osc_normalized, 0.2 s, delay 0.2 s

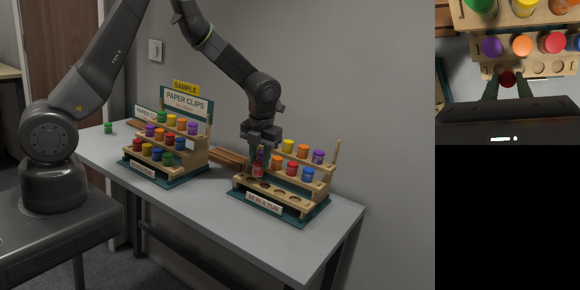R 530 -276 945, 17 1 -99, 4 -100 0, 32. Base. Camera -256 -732 1358, 73 57 -38, 64 -76 9

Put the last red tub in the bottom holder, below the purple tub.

[-0.002, 0.004, -0.004, -0.001, 0.004, -0.009, 0.49, 0.000, 0.000, 0.000]
